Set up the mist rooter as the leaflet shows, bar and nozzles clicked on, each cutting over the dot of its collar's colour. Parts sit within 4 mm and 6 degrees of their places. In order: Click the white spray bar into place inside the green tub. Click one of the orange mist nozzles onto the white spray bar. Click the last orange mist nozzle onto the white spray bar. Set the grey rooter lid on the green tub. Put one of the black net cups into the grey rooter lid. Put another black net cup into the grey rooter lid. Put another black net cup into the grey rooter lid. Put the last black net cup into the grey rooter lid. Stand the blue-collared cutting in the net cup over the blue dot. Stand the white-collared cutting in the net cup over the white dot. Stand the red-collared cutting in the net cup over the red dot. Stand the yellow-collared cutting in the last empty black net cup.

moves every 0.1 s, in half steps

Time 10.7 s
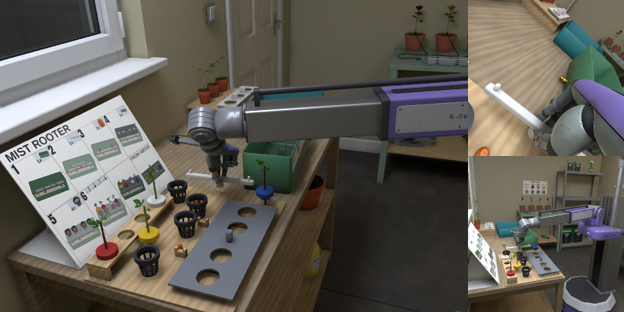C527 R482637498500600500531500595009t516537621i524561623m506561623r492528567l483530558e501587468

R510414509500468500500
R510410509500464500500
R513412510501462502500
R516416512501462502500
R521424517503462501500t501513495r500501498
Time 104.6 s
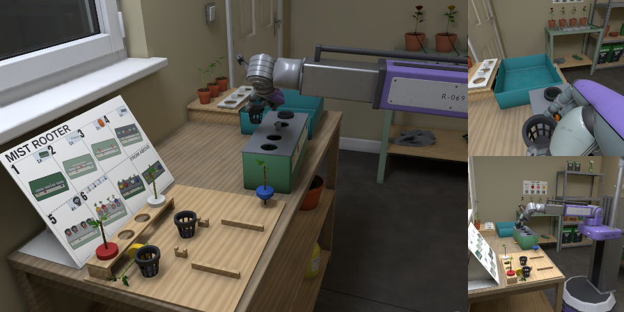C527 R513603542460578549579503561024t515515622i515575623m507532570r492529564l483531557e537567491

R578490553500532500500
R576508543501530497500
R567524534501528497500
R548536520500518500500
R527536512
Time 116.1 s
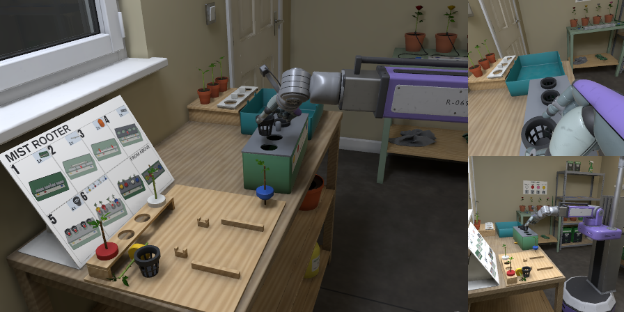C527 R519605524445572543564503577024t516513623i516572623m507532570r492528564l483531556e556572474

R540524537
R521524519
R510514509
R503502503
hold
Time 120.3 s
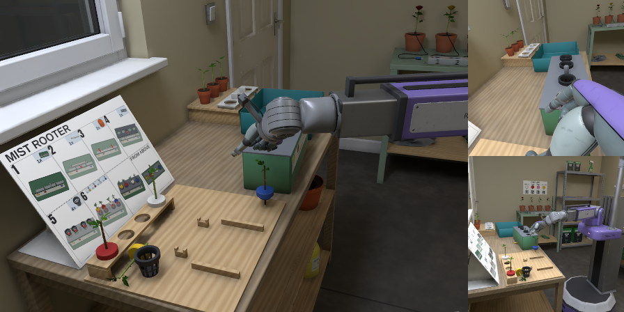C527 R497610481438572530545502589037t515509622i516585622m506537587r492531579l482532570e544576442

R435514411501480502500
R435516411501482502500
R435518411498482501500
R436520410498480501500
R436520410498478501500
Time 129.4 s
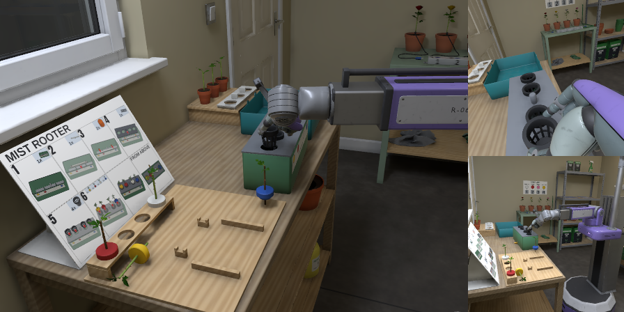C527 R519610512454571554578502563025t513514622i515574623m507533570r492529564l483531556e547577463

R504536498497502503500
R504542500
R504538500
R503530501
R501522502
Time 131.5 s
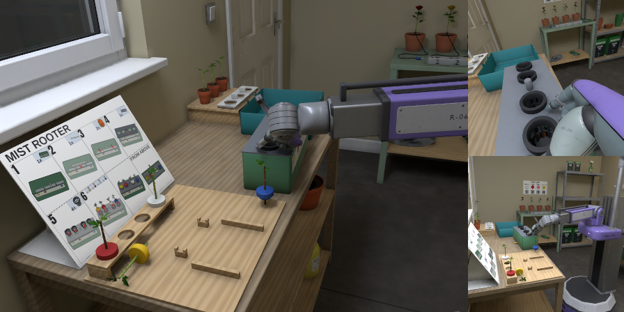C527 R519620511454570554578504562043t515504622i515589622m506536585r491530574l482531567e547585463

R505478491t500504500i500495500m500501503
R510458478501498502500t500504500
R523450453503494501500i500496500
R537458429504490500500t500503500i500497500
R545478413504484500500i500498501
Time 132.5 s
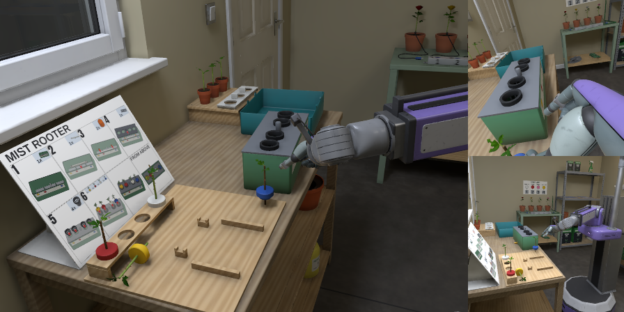C527 R528620476441566546561500579031t515511622i516579623m506536586r491531578l482532570e567585436

R466574473500488500500i499500500m500500501
R458568508t500501500i499504500m500501501r500500501
R461554521
R474538520
R490516511r500500499
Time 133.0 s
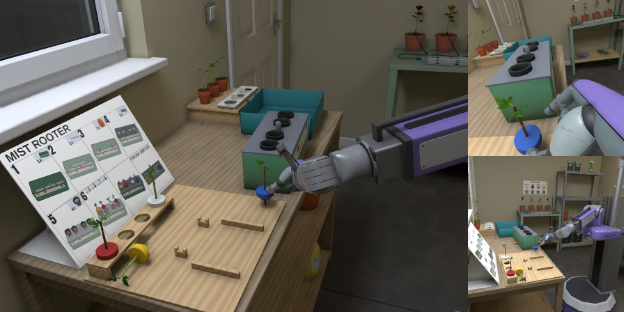C527 R519634477439566544558500581032t515513622i515583623m506537587r491531579l481532571e560598435

R498504505r500500499
hold
hold
R492510508
R482522514
R477528517
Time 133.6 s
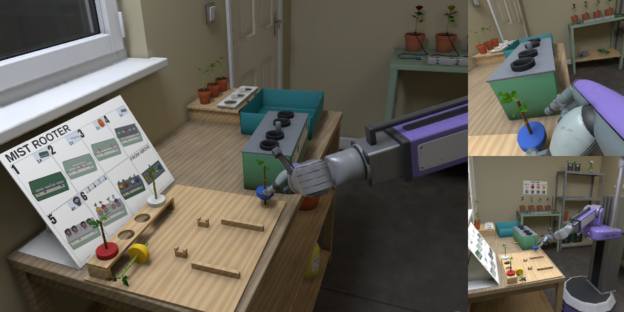C527 R517637479439566544558500581032t515513622i515583623m506537587r491531578l481532571e558601437

R477528517
R482524514
R488518512
R494510507
R499502503
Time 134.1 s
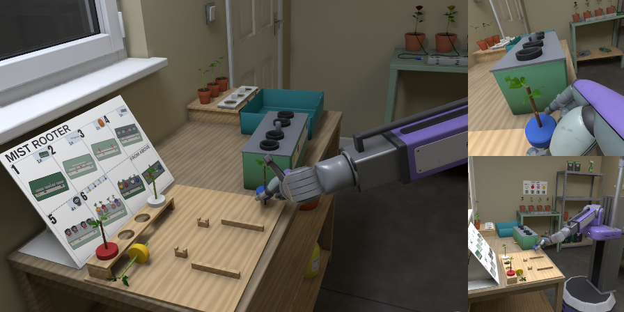C527 R513643482439566544558500581032t515513622i515583623m506537587r491531578l481532571e554606439

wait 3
Rt500503500i500499500
Rt500504500i500497500
Rt500504500
Ri500496500
Ri500496500
Rt500501500i500496500
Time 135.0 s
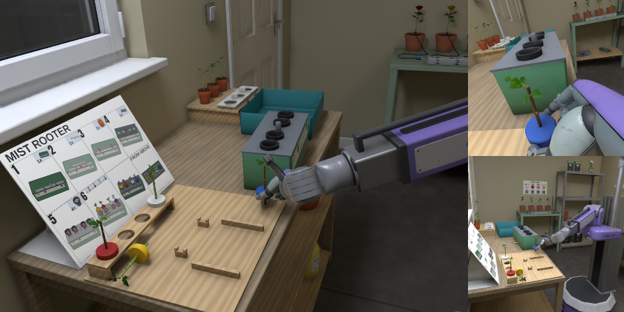C527 R513642482439566544558500581026t515517622i515578623m506537587r491531578l481532571e554606439

Rt500502500i500496500
Ri500495500
Rt500499500i500498500
Rt500505499i500494499m500499498r500499498l501500499
Rt501510498i501489499m500498496r500499496l502499496
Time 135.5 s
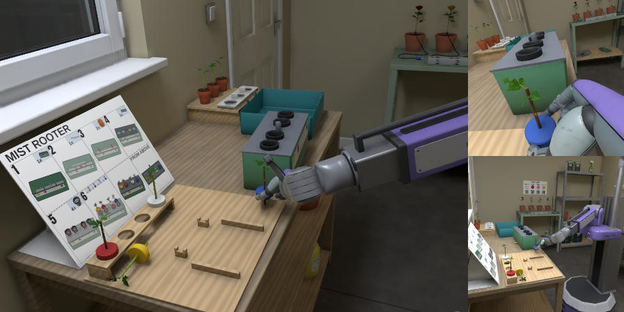C527 R513642482439566544558500581024t515517622i515575623m506536586r491531578l482532570e554606439

Rt501513498i501488499m500498496
Rt501513498i501488499m500498496r500499496l502500496
Rt501514497i501487498m500498496r500499496l502500496
Rm500498496r500499496l502500496
Rm500499496r500499496l501499496
Rt501512498m500499496r500499496l501499496
R501496502m500499496r500499496
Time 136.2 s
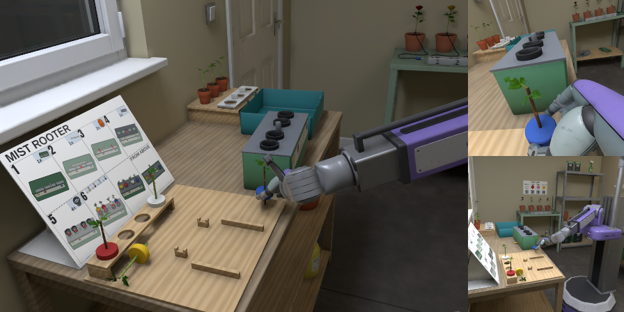C527 R513642482439566544558500581021t515518622i515574623m506533578r492529571l484530561e554606439

R501482502m500499496r500499496l500500497
R501462502t501513498m500499496r500499496
R503432501m500499496r500500496
R502408505m500500496r500500496l500501499
R507396521
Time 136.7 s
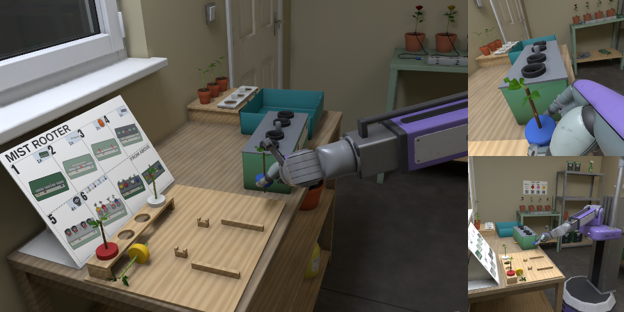C527 R513630482439567544558500581020t515518622i515574623m507532572r492528566l483530557e554595439

R511398539
R518410560501502502500
R520422574501504502500
R525432587501506502500
R528442593
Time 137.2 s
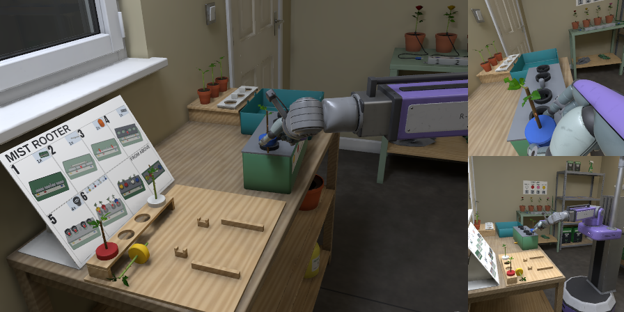C527 R517608497440567544560501580020t515518622i515574623m507532571r492528565l483531557e558577451

R530454598501504502500
R530462603501506502500
R533472606
R533482604500506500500
R534488607
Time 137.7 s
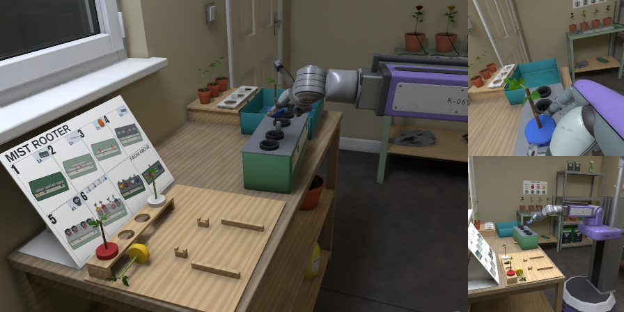C527 R525600523442567546563501578020t515518622i515574623m507532571r492528565l483531557e564570472

R533492606501506502500
R534496607501506502500
R532502606501506502500
R527510606t500513497m500500499r500501498
R525518607500504500500
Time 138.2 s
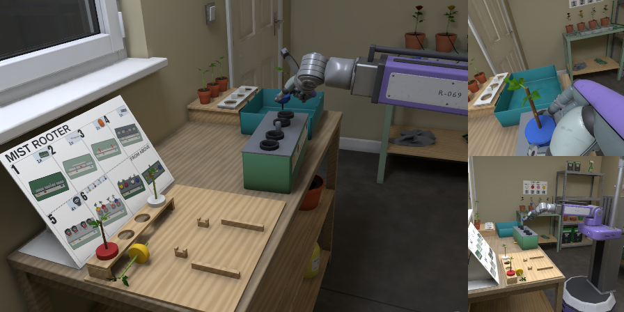C527 R533600550443566548566502575020t515518622i515574623m507532571r492528565l483531557e568570493

R522526600500506500500
R519530588
R514534562
R509534535
R504524514
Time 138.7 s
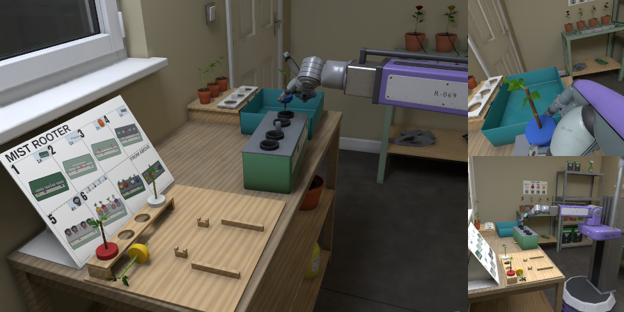C527 R537607569444567549567502574020t514518622i515574623m507532570r492529564l483531556e570576509

R502508505500502500500
hold
hold
R502500499
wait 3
R502500499
hold
hold
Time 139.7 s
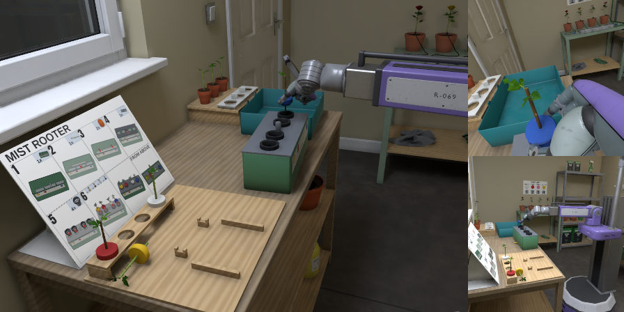C527 R537609570444567550568502573020t514518622i515574623m507532570r492529564l483531556e569578509

hold
R502516499503500501500
R504532498
R504538498503502501500
R503530501
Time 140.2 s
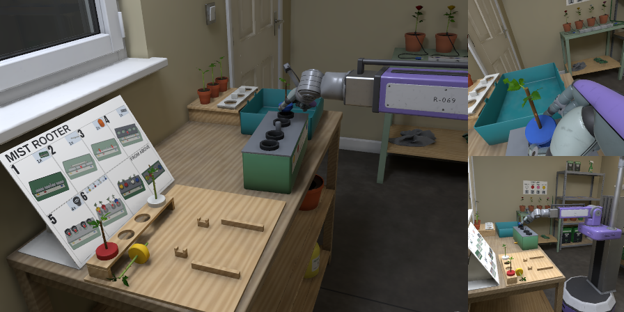C527 R538615569444565551569501573020t514518622i515574623m507532570r492529564l483531556e570583509

R502526499
R502518499
R502510499
hold
hold
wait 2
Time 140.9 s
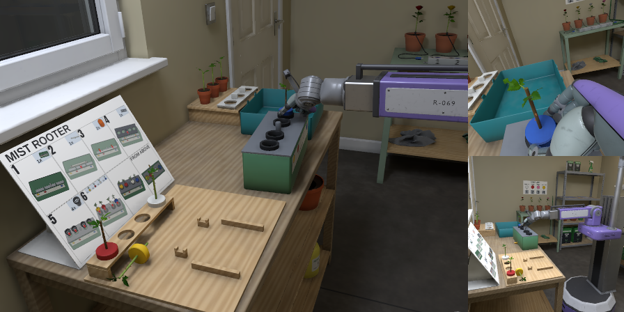C527 R538618569445565551569501573020t514518622i515574623m507532570r492529564l483531556e569586509

hold
R501496502
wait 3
R502500499t501507499i501494500r500500499
R502502499t501500500i501500500r501500500l501500500
Rt500499500i500501500r499500500l499500500
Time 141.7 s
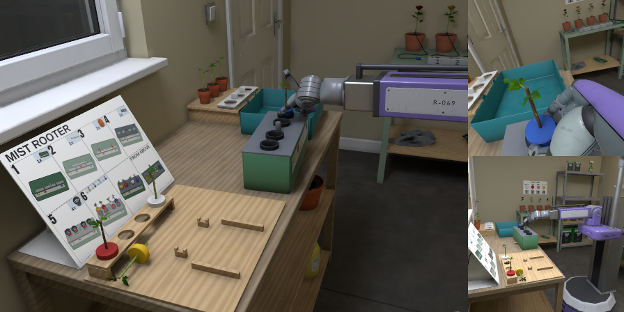C527 R538618569445565551569501573021t514518622i515575623m507532570r492529564l483531556e569586509

Rr499500500l499500500
Rt500499500l500500501
Rt500499500i500501500l501500500
Rt500495500i500505500m500500501l501500501
Rt500493500i500509500m500500503r500500505l500500506
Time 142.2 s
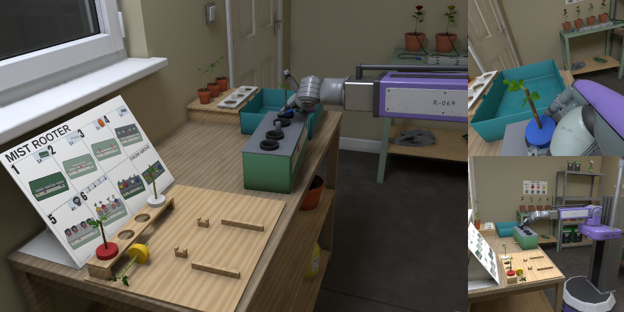C527 R538619569445565551569501573025t514515622i515577623m507532570r492529565l482531556e569586509

Rt500495500m500502509r500499506l500500509
Rm500504511r500502509l500501510
Rm500504510r500502506l500501505
Rm500502505r500502505l500502504
R502496499t501501500i500498500m500501506r500501504l500501505
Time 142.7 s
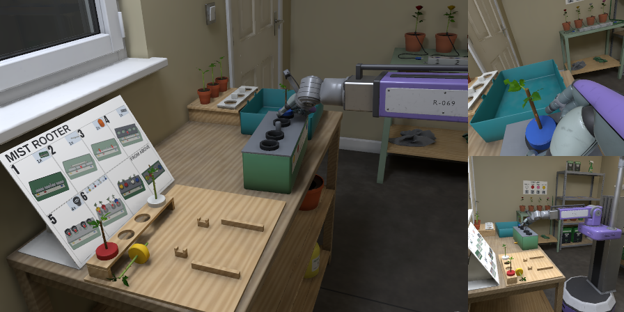C527 R538619569445565551569501573036t514510622i515585623m507536582r492530575l482532566e569586509

R511482491t501502500
R521466478t501507500i501493501m500500501r500500499l501500501
R523450457500496500500t500502500i500499500m499500501r500501500l500500501
R515446441500492500500
R484464433500482500500
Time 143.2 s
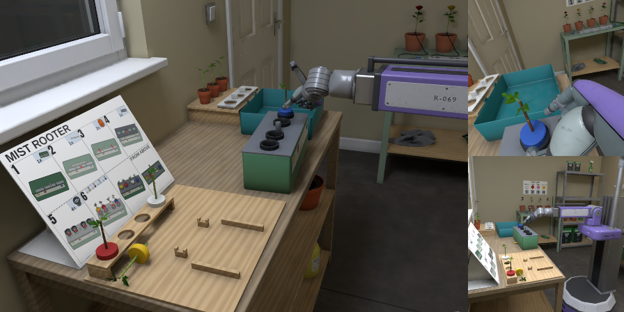C527 R541610561443565550567501574030t515513622i515582623m506536586r492532578l482532570e575579502

R450488430500472500500
R427506429500466500500
R423510429500466500500r500499500
R419508431500466500500
R420506433500464500500
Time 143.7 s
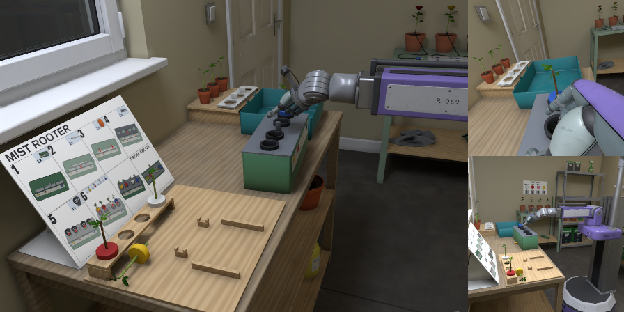C527 R523610543432566534545500589032t515513622i515582623m506536587r492531578l482532570e570579490

R421506434500462500500
R418506433500462500500
R416504434500462500500
R416504432498462501500
R416508434498464501500
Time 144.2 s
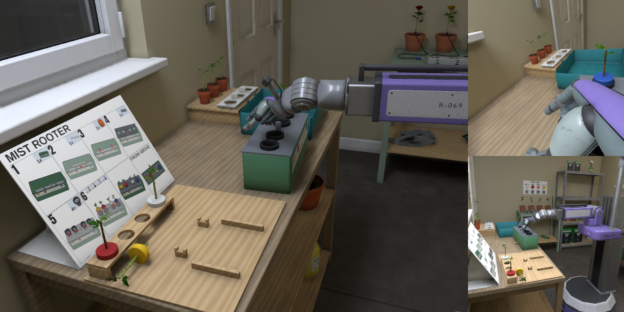C527 R502611525426566511514500599032t515512622i515582623m506536587r492531579l482532570e561580484

R416512434500464500500
R418514433500464500500
R417518431500462500500
R418522433498462501500
R419526435499462503500
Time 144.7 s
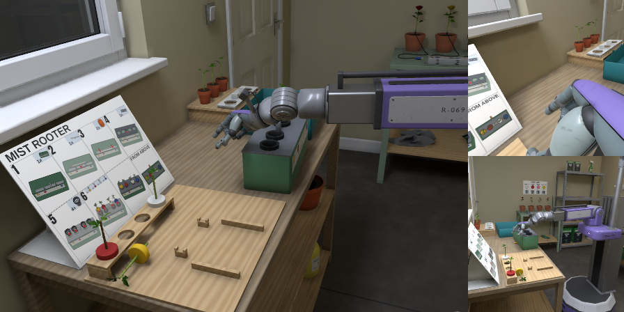C527 R480616507427567487483500599032t515512622i515582623m506536587r492531579l482532570e548584480

R419528435499462503500
R421532434500464500500
R421532434500464500500
R422532436500464500500
R433532447500470500500
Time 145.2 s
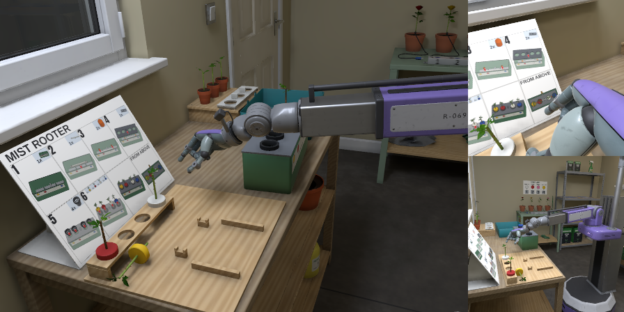C527 R459624489434567465453500588032t515512622i515582623m506536587r492531579l482532570e532591478

R444534457498478501500
R457534467498488501500
R468530477
R484520488
hold
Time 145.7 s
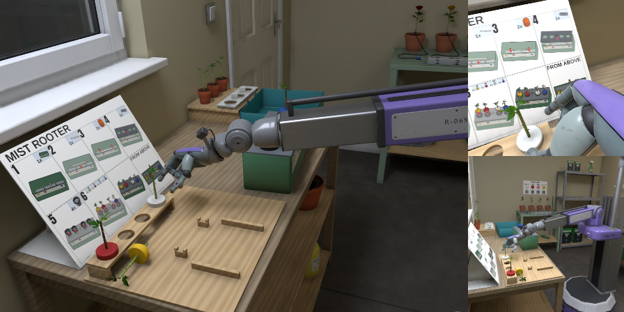C527 R448632480438567459444500583032t515512622i515582623m506536587r492531579l482532570e522598476

hold
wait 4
R503496503
hold
hold
hold
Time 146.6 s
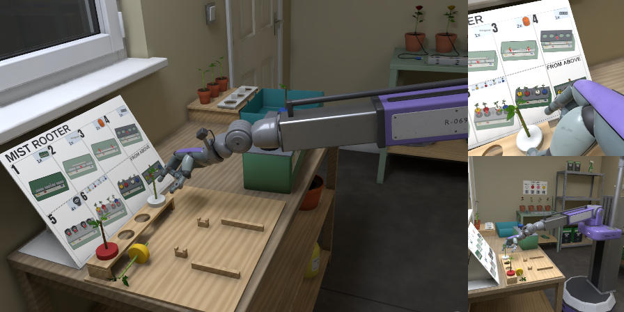C527 R449632481438567458444500583032t515512622i515582623m506536587r492531579l482532570e522598476

R493510494
R484522488
R478530484
R478530486
R482526488
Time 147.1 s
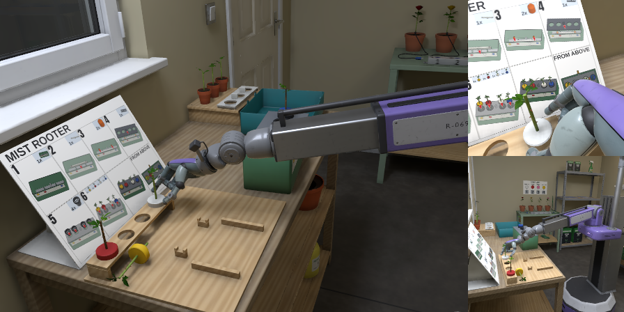C527 R444639477438567458444500583032t515512622i515582623m506536587r492531579l482532570e517603473

R488518492
R494508496
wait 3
Rt500503500i500499500
Rt500505500i500498500
Ri500498500
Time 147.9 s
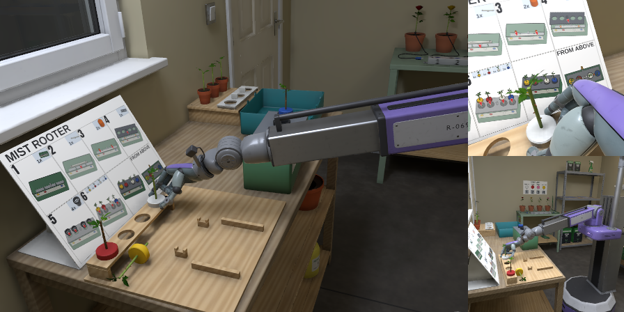C527 R442641476438567458444500583029t515515622i515581623m506536587r492531579l482532570e515605472

Rt500501500i500497500
Rt500498500i500497500
Ri500497500
hold
Ri499497500
Ri499496500
Ri500494500
Rt501504500i501493500r500500499
Rt501509499i501489499m501499497r500499497l501500498
Rt501513498i501485498m501498496r500499496l502499496
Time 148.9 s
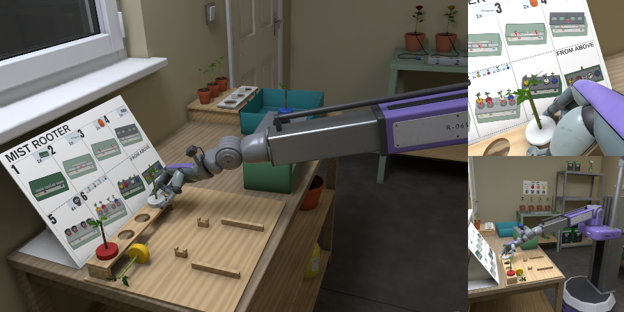C527 R442641477438567458444500583024t515516622i515574623m506536586r492531578l482532570e515605472

Ri501486498m501498496r500499496
Rt501513498i502484498m500498496r500499496l502499496
Rm500498496r500499496l502499496
Rm500498496r500499496l501499496
Rt500512498m500499496r500499496l501499496
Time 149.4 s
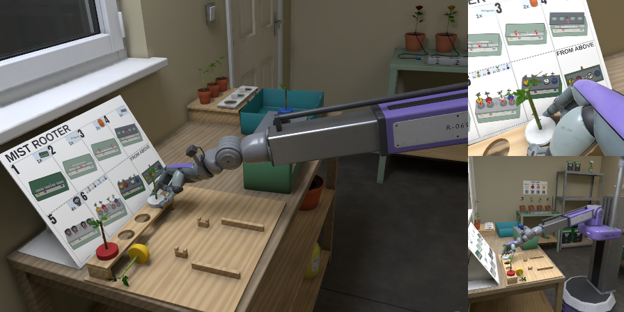C527 R442641477438567458444500583021t515517622i515573623m507532579r492529572l484530563e515605472

Rm500499496r500499496
Rm500499496r500499496l501500497
Rm500499496r500499496
R503494501
R503478501m500500497r500500496l500501499
R505458502
R515440509500504500500
